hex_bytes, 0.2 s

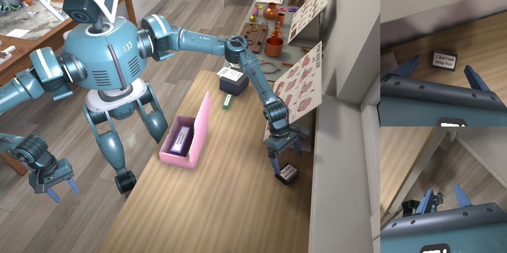R -443 736 391, 9 99 -14, -86 1 -51, 50. L 318 791 526, 31 87 -38, -79 1 -62, 108. Base. Camera 862, -4 74 67, 100 5 0

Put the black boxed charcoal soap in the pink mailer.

8008008008008008008BE80280482A8008008000CD800800800
